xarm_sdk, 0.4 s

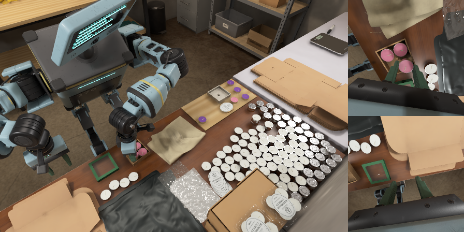R 464 -275 121, 0 -1 -100, 1 -100 1, 50. L 526 -34 46, -1 0 -100, 87 -49 0, 36. Base. Camera 988 -159 789, -53 38 -76, 60 80 -2
right.set_servo_cartesian([464.3, -274.6, 121.4, 179.7, 0.2, 0.5])
right.set_gripper_position(388)
left.set_servo_cartesian([525.8, -34.0, 46.4, -179.8, 0.3, 60.7])
left.set_gripper_position(280)
base.move(0.0, 0.0, 0.0)

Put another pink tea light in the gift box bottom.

right.set_servo_cartesian([464.5, -274.4, 121.1, 179.7, 0.2, 0.5])
left.set_servo_cartesian([526.3, -32.8, 34.0, -179.8, 0.3, 60.7])
left.set_gripper_position(247)
